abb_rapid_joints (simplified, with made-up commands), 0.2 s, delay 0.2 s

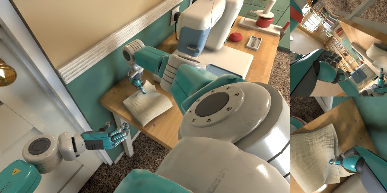R joints 43 50 -33 51 57 -87 -14, 296 -363 811, -70 -2 -71, 71 2 -71, 4, tips 16 27 83, 11 35 83, 3 49 83, -8 57 80, -17 54 73. L joints 62 8 -93 78 -35 45 2, 241 -168 899, 14 -96 -26, 99 14 0, 30, tips 10 -11 82, 14 -51 83, 3 -51 83, -8 -51 80, -18 -53 72. Torso joints 370. Head -55 52. Camera 83 -64 1253, 35 -50 -79, -82 -57 0
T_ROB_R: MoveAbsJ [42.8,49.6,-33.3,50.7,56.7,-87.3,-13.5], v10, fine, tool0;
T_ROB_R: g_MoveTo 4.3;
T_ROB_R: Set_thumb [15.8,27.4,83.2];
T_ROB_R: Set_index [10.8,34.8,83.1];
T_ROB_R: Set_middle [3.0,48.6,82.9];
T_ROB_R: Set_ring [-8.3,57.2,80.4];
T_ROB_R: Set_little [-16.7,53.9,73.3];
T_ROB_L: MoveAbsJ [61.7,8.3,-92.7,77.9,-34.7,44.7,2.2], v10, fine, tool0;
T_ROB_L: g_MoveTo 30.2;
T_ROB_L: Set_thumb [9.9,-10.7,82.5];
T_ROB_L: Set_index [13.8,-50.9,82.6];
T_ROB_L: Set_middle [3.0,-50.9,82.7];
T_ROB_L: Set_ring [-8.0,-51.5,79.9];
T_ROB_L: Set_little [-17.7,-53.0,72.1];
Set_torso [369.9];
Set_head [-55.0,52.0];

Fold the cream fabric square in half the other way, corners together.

T_ROB_R: MoveAbsJ [20.7,68.3,-19.8,84.5,69.0,-83.7,5.8], v800, fine, tool0;
T_ROB_R: g_MoveTo 0.0;
T_ROB_R: Set_thumb [12.1,46.6,74.8];
T_ROB_R: Set_index [13.2,23.3,78.3];
T_ROB_R: Set_middle [3.0,48.7,83.0];
T_ROB_R: Set_ring [-8.2,56.8,80.4];
T_ROB_R: Set_little [-16.7,56.7,72.3];
T_ROB_L: MoveAbsJ [61.7,8.4,-92.6,77.9,-34.7,44.8,2.2], v10, fine, tool0;
T_ROB_L: g_MoveTo 30.6;
T_ROB_L: Set_thumb [9.9,-10.8,82.5];
T_ROB_L: Set_index [13.5,-50.9,83.1];
T_ROB_L: Set_ring [-8.5,-50.7,80.6];
T_ROB_L: Set_little [-17.7,-53.1,72.1];
Set_head [-55.1,51.9];
